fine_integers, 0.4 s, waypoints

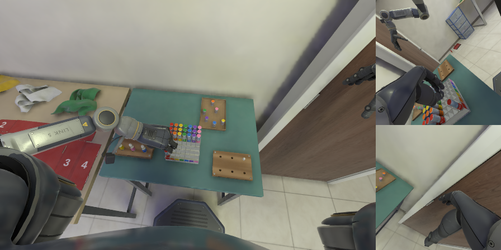R 451 -420 1211, 0 0 -100, 100 0 0, 96, tips 15 -12 123, 21 106 124, 4 106 125, -13 107 122, -28 104 102. L 325 107 993, 14 -29 -95, 11 95 -28, 1, tips 15 -37 124, 24 -54 126, 6 -54 125, -10 -42 56, -22 -42 51. Base. Head 7 59. Camera 100 8 1555, 51 6 -86, 12 -99 0
45101,-41982,121078,-22192,-22192,-9,9600,1494,-1203,12306,2111,10564,12424,395,10633,12532,-1255,10668,12163,-2814,10436,10223,32540,10660,99305,1412,29550,-4355,147,1464,-3747,12401,2371,-5379,12561,644,-5408,12499,-1003,-4231,5621,-2182,-4173,5075,0,0,0,1182,10281

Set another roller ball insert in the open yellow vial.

45140,-41969,121071,-22202,-22201,0,9600,1492,-1200,12307,2112,10562,12425,393,10631,12533,-1256,10666,12164,-2815,10434,10224,33668,25494,99205,-3558,29041,-6700,52,1650,-4826,12033,2200,-4702,12299,612,-4949,12297,-1046,-4195,5663,-2149,-4188,5046,1,-2,0,1174,10273
